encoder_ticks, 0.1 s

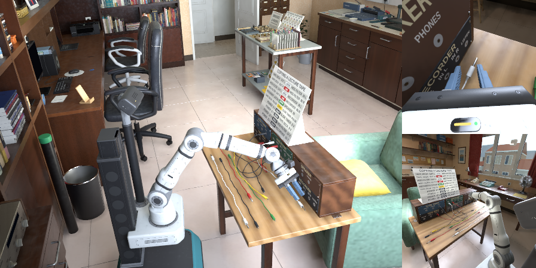R joints 13 27 81 -44 40 64, 729 -254 802, 47 -57 -68, -77 -63 0, 33. Torso joints 124. Camera 257 -1567 1862, 3 88 -47, 100 -7 -7
2193,2356,2969,1549,2507,2777,33,124

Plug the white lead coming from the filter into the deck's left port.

2194,2375,2986,1515,2483,2824,32,124
